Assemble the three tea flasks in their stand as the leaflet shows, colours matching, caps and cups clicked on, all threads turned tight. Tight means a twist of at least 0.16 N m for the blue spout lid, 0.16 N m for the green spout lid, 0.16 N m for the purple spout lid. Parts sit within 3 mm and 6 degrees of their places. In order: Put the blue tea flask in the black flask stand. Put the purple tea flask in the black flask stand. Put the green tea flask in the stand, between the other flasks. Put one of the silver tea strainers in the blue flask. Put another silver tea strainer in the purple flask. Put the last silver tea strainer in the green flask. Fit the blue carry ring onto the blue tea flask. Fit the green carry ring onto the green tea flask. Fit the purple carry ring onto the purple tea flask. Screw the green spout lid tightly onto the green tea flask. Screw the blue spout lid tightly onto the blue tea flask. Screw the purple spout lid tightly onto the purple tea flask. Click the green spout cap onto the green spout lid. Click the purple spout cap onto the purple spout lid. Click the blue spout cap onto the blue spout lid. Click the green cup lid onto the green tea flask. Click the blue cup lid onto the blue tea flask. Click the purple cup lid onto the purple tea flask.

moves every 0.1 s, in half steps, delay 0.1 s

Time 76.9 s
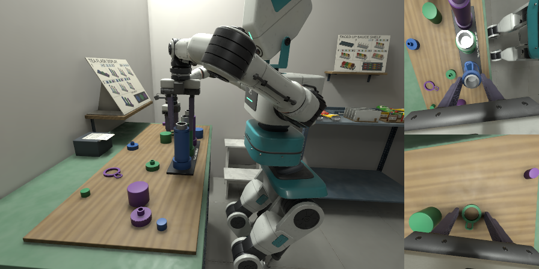C519 R455594516500600500535500594078e515505557 L478555419500600500600500492057e508494350

R500500500500500500470 L500500500500500500516
hold
hold
hold
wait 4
R501474496498498500500 L500478498500498500500
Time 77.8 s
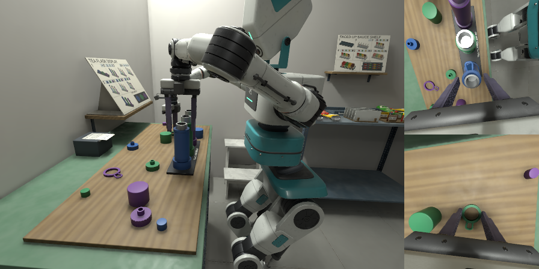C519 R455594516500600500535500594057e515505557 L478555419500600500600500492073e508494350

R504446489498492500500 L496454491500494500500
R507424466500474500500 L487442476500484500500e517476494
R507416439502456498500 L476446456500472500500e522478487
R498412416502444500500 L462468430500458500500
R492416406500438500500 L453492416500448500500
